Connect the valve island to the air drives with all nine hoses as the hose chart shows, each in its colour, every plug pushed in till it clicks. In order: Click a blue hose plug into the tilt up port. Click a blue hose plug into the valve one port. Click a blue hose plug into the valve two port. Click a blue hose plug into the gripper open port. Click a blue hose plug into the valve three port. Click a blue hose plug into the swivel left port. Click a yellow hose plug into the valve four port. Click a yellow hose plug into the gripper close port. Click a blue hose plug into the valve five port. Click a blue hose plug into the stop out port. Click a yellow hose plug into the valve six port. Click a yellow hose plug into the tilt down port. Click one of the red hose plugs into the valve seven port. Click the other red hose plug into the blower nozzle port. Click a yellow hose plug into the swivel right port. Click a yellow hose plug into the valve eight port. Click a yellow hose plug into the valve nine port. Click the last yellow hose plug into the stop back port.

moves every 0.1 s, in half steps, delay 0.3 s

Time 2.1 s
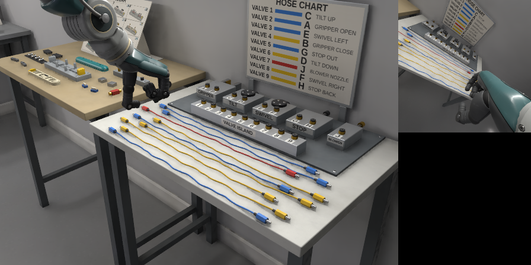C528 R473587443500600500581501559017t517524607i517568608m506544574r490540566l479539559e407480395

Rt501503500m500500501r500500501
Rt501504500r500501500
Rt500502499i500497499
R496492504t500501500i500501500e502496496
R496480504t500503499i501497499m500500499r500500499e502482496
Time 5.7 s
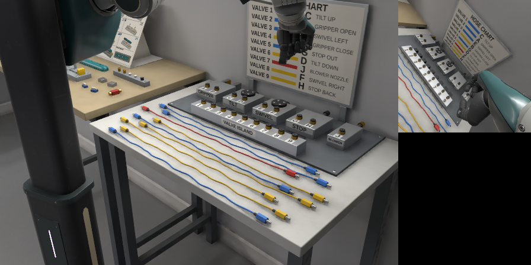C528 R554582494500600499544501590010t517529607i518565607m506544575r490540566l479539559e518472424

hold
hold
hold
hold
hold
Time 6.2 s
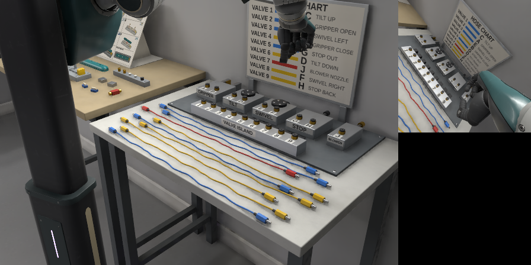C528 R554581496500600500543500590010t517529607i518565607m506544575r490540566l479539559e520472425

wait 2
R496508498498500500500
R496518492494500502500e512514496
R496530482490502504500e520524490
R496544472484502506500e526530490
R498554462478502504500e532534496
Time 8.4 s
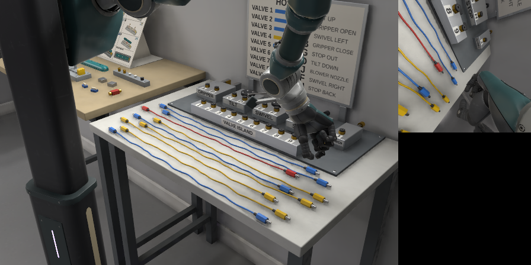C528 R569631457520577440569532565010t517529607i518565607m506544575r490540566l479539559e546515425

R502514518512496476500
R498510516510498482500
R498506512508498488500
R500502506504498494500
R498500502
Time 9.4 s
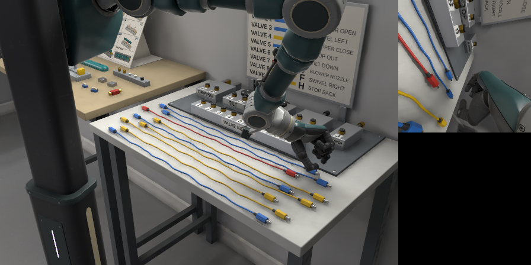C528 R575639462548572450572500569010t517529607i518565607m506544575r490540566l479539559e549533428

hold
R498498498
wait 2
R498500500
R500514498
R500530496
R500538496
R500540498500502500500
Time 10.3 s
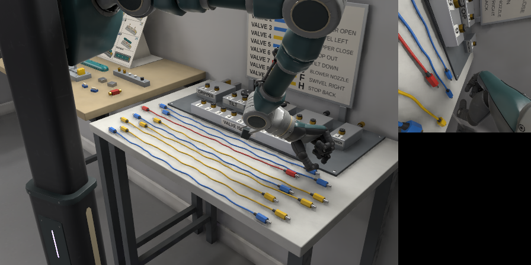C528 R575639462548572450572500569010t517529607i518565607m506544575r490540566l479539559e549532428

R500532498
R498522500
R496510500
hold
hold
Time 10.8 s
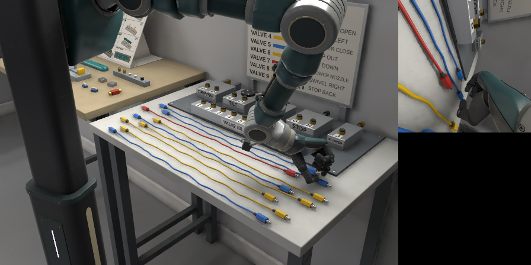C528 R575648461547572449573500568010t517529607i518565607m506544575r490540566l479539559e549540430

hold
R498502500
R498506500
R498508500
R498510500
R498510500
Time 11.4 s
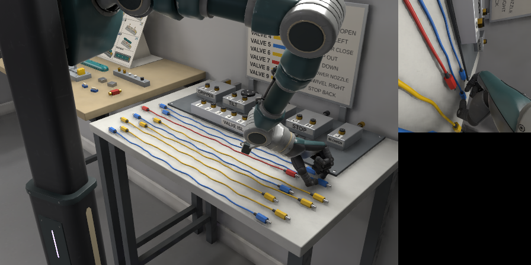C528 R575650461547572449573500568010t517529607i518565607m506544575r490540566l479539559e548542430

R498510500
R498498500i500500501
hold
Ri500500501
Rt501499500
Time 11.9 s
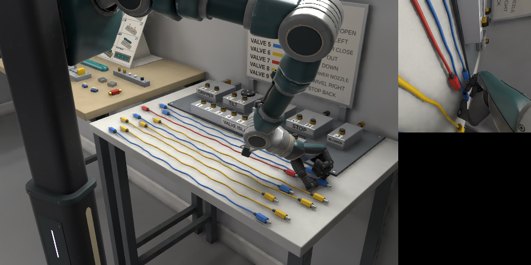C528 R575651461548572449573500568010t516530606i518565607m506544575r490540566l479539559e548544431

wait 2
R496502500
R496504500
R498506500
Ri500501500
R496506500t500505500i500495500
hold
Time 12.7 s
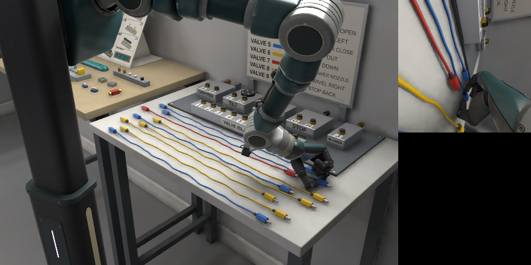C528 R575651461548572449573500568011t517529606i518565608m506543575r490540566l479539559e548544431

hold
Ri501495500
Ri501495500
Rt501501500
Rt500498500i500499500
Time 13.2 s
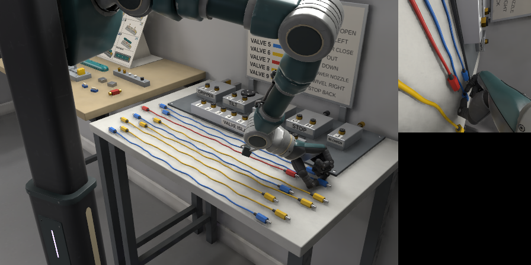C528 R576651462548572449573499568005t517533606i518563608m506543575r490540566l479539559e548544431

Rt501505497i501494497m500500498r500500499l500501499
Rt502512494i503487493m500500497r500500497l500500498
Rt502516491i503483490m500500497l501500497
R494506498t502515492i503484491m500500497r500500497l501500497
Rt502516492i502484492m500500497r500500497
Rm500500497l501500498
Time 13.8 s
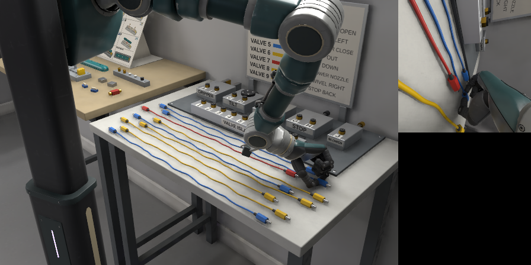C528 R576651462548572449573499568003t517534605i518560607m506543573r490540565l479539558e548544431

Rm500500497r500500497l500500498
Rm500500497l500500498
R496492498
R496468502m500500497r500501498l500501498
R492444520t502514492i503486492m500500497r500501498
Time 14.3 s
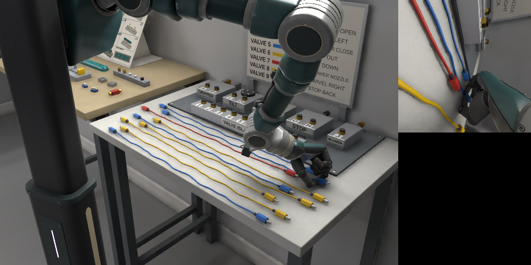C528 R575651462548572450573499568000t517536605i518559607m506544568r490540560l479539555e548544431

R480434550t501509495i502490495r500501498l500501498
R471438576t500506497i501494497m500501498r500501498
R465448592t500508496i501492496l500501499
R461458602500498500500t500507496i501493496r499501499
R461462604t500506497i501494497m500501499r499501499
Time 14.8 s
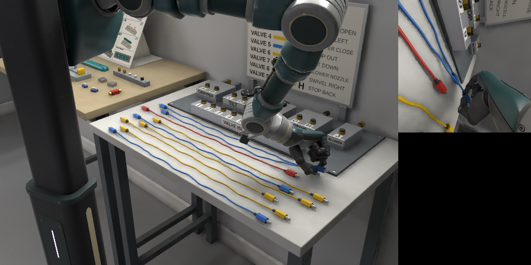C528 R573642466547572449573500568000t518536606i518558607m506544564r490541557l479540552e549538430

R461460604508498508500r499502499l500501500
R461456600522498520500
R463452594532498530500r500501500
R467452588536498536500t500508496i501493496m500500501
R469456582538498540500
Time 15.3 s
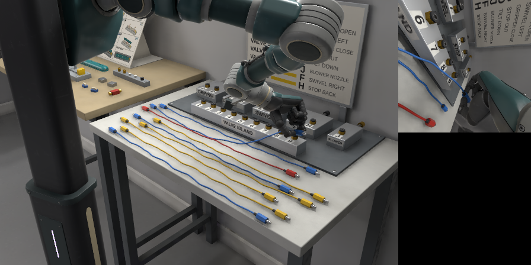C528 R564630493546574451572501569002t518535606i518558607m506545562r490542556l478541551e550547436

R471462578540498542500t501509495i502491495
R475468574540498540500t501511494i502490494
R477474570540498540500t502513492i503488493
R477478568540498542500t502515491i503486492
R479484566538500542500t502516491i501485491
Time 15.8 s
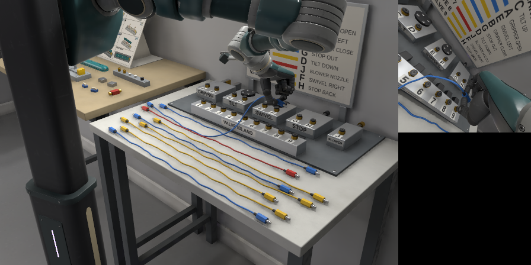C528 R555621516522595477571501570002t518535606i518558607m506545563r490543556l478542551e551542436

R479490568538500540500
R479496570540498540500t503517491i502483490
R479500570540498542500
R477504572538500542500
R475510578538500540500e500548536
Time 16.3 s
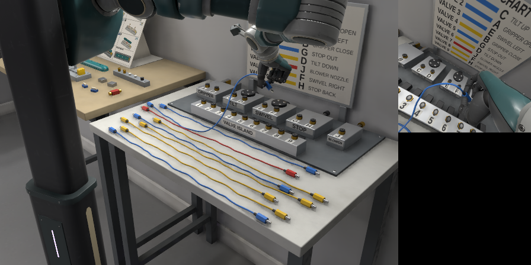C528 R548615539482597516570501571001t517536605i519558607m506545563r490543556l478542551e551541436

R471520586538500540500
R471528588532500534500
R471538580520500522500
R473538566510500510500
R476536548
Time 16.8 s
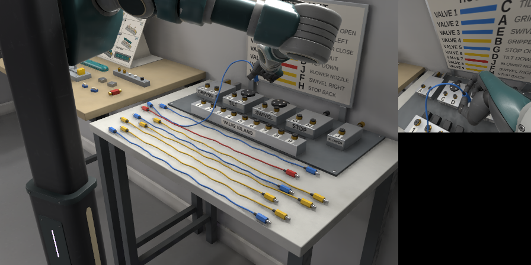C528 R541615562449572547569501573001t518536605i519558608m506545563r490543556l478542551e551552444

R486528528
Rt502515492i502485491
R496502500t502511495i502489494m500500499r500500499
Rt501507497i500492496
Ri499492496
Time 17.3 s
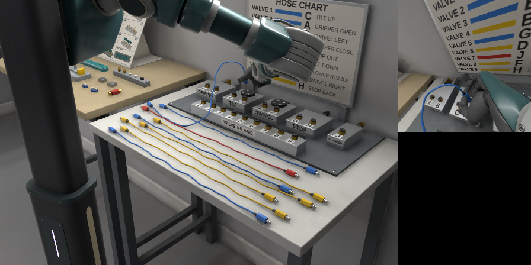C528 R535624578442561553568501573001t518536605i519558608m506545563r490543556l478542551e548566458

hold
hold
R482502510504500498500
R466508522506500498500
R458514528506500500500t502509495m500500501
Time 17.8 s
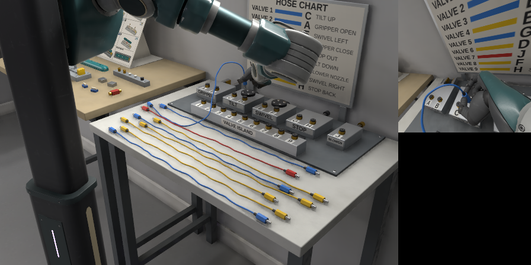C528 R535625578442562554569501573002t518535606i518558608m506545562r490543555l478542551e548566458

R460514528506502500500t501508496
R470516522
R480518512
R490510504502500498500
hold
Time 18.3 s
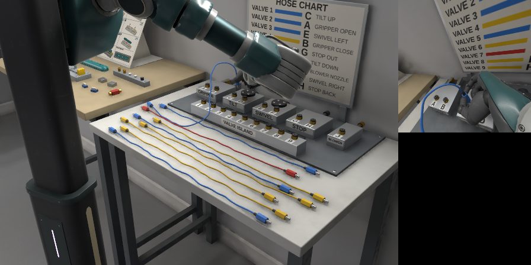C528 R528627584443559556569498573002t518535606i518558608m506545563r490543555l478542551e542577460

hold
hold
hold
hold
hold
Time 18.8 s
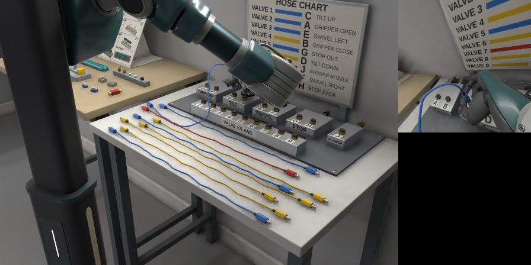C528 R526630586443559557569497572002t518535606i518558608m506545563r490543555l478542551e539581462

hold
R498498500
hold
R500498500
R498502502
R498506504
R496510506
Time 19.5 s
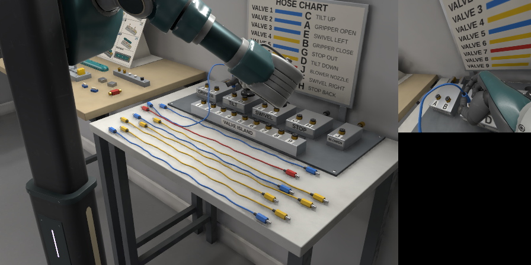C528 R526630586443559557569497572002t518535606i518558608m506545563r490543555l478542551e539581462

R498508504
R498506498
R500506494
R500508492
R498508496
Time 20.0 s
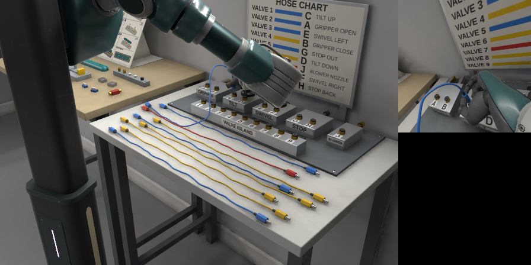C528 R526632587443559557569497572002t518535606i518558608m506545563r490543555l478542551e539581464

R498510496
R496512498t500510495i502491495
R496512498t500511494i502489494r500500501
R498498498500500500500t500513493i502488493
Rt501515492i503487492
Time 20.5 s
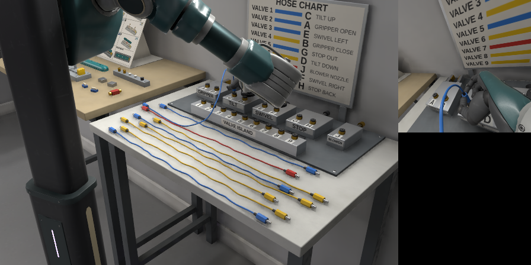C528 R527634587443559557569496572002t518535606i518558608m506545563r490543555l478542551e539581463

hold
hold
R496498498
hold
Rt501513493i503487493m500500499r500500499
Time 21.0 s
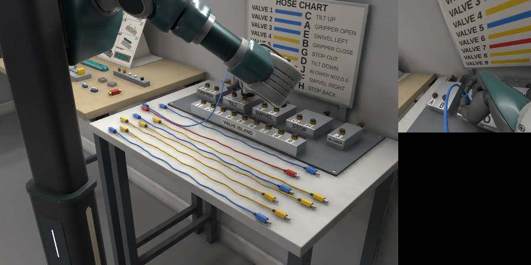C528 R527634587443559557569496572002t518535606i518558607m506545563r490543556l478542551e539581463

R494498498498500496500t500509496i502491496r500501499l500500499
R494498496500500492500t500508496i502492496
R496504496500500492500
R496510496l501500500
R496514496500500498500t500509495i501491495r500499500l501500501
R496518496t500511494i501489494m500500501
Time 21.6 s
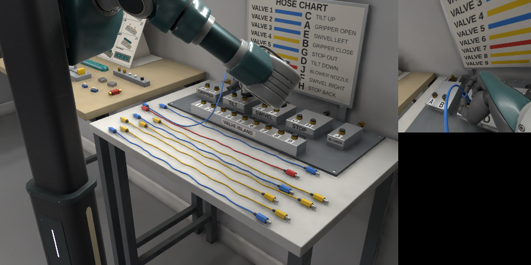C528 R527634586445561557569495572002t518535606i519558608m506545562r490544555l478542550e538582463

R496522494t500513493i502488493
R496522492t500514493i503486492
R496520492t499515492i501484490
R496520496t499517491
Rt500516492i504482489
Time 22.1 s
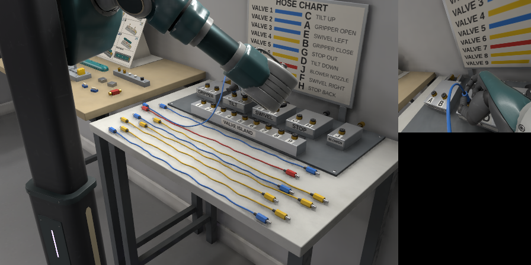C528 R527635586446561558569493572001t520536605i521558608m506545563r490543556l478542551e537584463

hold
Rt499515492i503482488
hold
hold
hold
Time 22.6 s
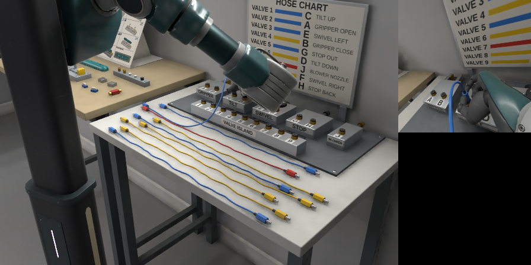C528 R527636586446562557568492573000t520537605i519559608m506545563r490543556l479542551e537584463

R496520492
R496520494
R496520498
R494522498
R490522496
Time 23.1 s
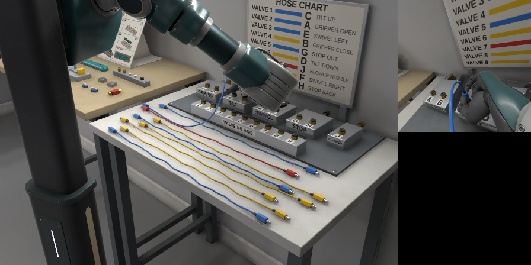C528 R527636586446562557568492573000t520537605i519559608m506545563r490543556l479542551e537584463

R490522494
R490522492
hold
R492524494
hold
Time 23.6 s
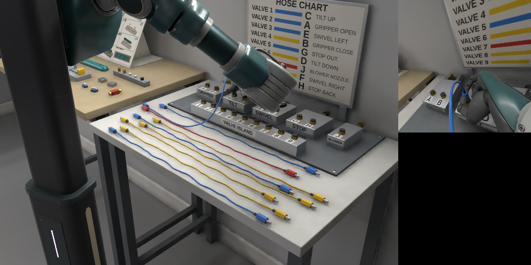C528 R527636586447562557568492573000t521537605i519558608m506545563r490543556l479542551e537584463

hold
R492512494t499511495i501488493
R492502494t500503499i500497499
R492502494t501499500i501500500
R494502494t501498500i501501500
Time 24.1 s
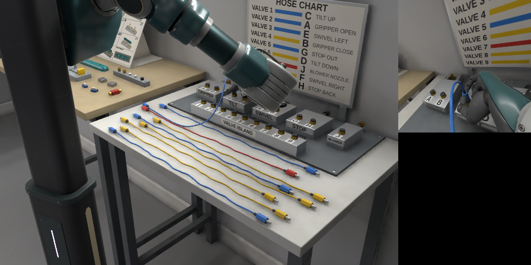C528 R527636586447563557568492573000t520537605i519559608m506545563r490543556l479542551e537584463

R494498496498502506500t501497501i501501499
R494494496494502508500t500497500i500502499
R496492496494500508500t499495501i499505499m500499503r500499502l500499501
R498490496494500508500t498496501i499505499m500499506r500497503l501498505
Rt498497501i499504500r500498506l500498503
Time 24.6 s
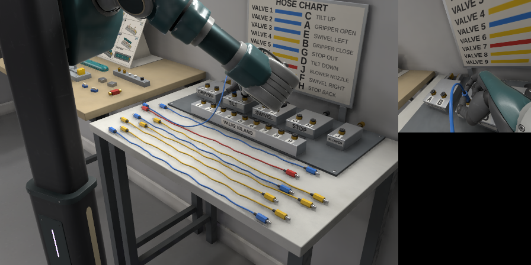C528 R527636586445562556569495573005t521534605i519561608m506545563r490543556l478542551e538583462

Rt498499500i499501500m500500506r500499504l501498506
Ri499499500m500500505r500500503l500499504
Rm500499505r500500502l500499504
Ri500499500r500500502l500500502
R494500498r500500502
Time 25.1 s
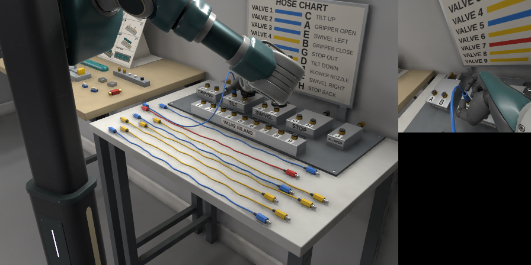C528 R527634585443562554569501573011t519529606i518567608m506544569r490540561l478540555e540579463

Rt499502500i500498500r500500503
R494500498t500504500i501495500
hold
Rt500503500i500499500
Ri500501500
hold
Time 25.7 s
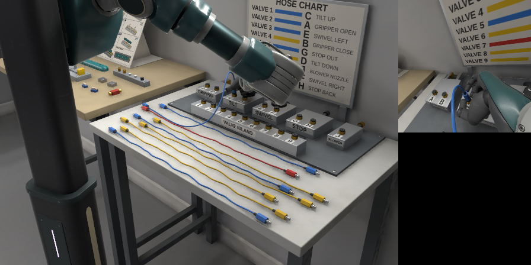C528 R527634585443562554569501573008t517531606i518564608m506543574r490540565l479539559e540580463

Rt500502501
Rt500502501
Rt500503500
hold
hold
hold
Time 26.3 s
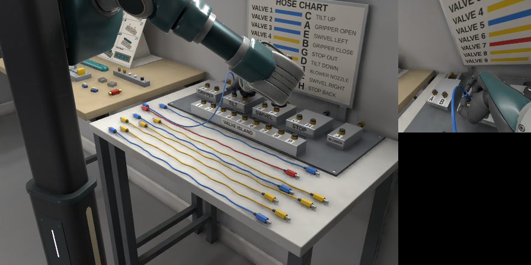C528 R526635585443562554569501573003t518535607i518564608m506543574r490540566l479539559e540580463

Rt500501500
Rt500499499i500497499
Rt501506495i501490495m500500498r500500498l500500498
Rt502513491i503484491m500500497r500500497
Rt502515491i503484491m500500497l501500497
Ri503484491m500500497r500500497
Ri501484490m500500497r500500497l501501498
Rt501516491m500500497l501501498
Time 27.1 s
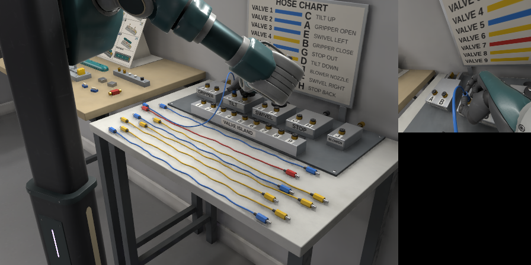C528 R527635585443562554569501573000t518537605i519562607m506543572r490540564l478539557e540580463

Rt503516491i500484490m500500497r500500497l500500498
Rm500500497l500500498
Rt505516490m500500497r500501497l500500498
hold
Rm500501498l500501498
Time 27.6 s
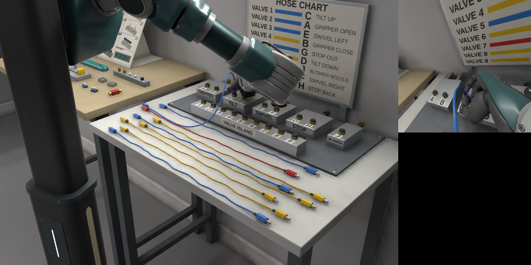C528 R526634585442561554569500573000t516538606i518561608m506543567r491540560l479540554e540580463

R496508496m500501498r499501499
R496514494
R494518494
R492522494m500501499r500501499l500501499
R492524492
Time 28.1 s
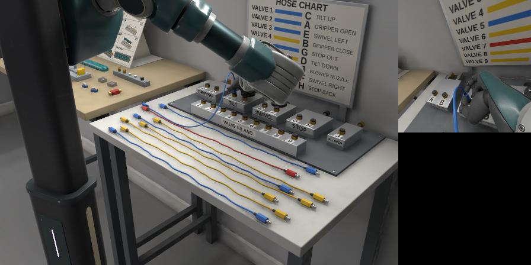C528 R527634585443561554569500573000t517537606i518561608m506544564r490541557l479541551e540580463

R494526490
R492526492
R492526496
R488526496
R486526494
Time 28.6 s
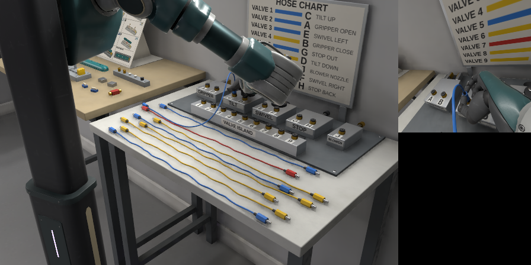C528 R527636585443561555568499573001t520537605i518561607m506545563r490542556l479542550e540580464

R486526490
R486526488
R488528490
hold
R490528492
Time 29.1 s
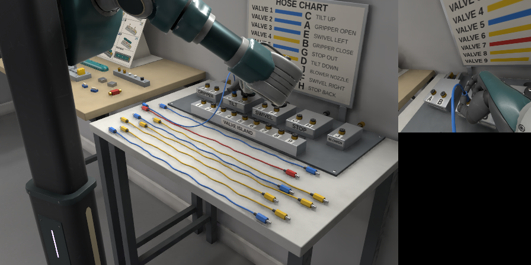C528 R527636585444562554568498573001t520537605i518561607m506545563r490542556l479542550e540580464

hold
hold
R488530492
R486534492
R488534492
R490534492
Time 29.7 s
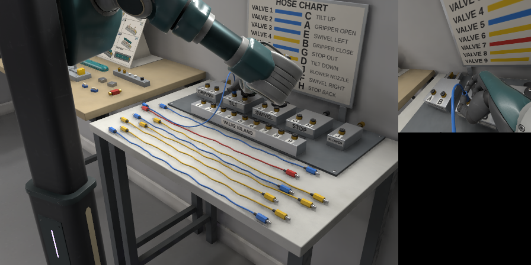C528 R527636585444562554568498573001t521537605i518561607m506545563r490542556l479542550e540580464

hold
R488534492
hold
hold
R488524492t499508496i502491496
R488514492t499500500i500499500
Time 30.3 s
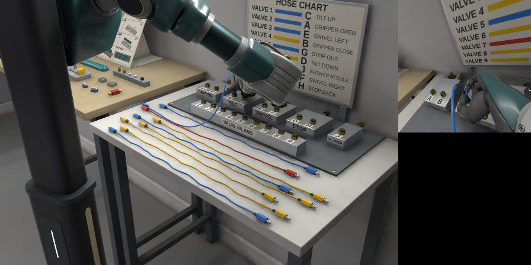C528 R527636585444562554568498573001t521537605i518561607m506545563r490542556l479542550e540580464

R488510492t500499500i500501500
Rt500498501i499502500
R488510492500502504500t500497502i499502500
Rt500497501i499503500
Rt500496500i500504500
Rt500497499i500503500l500500499
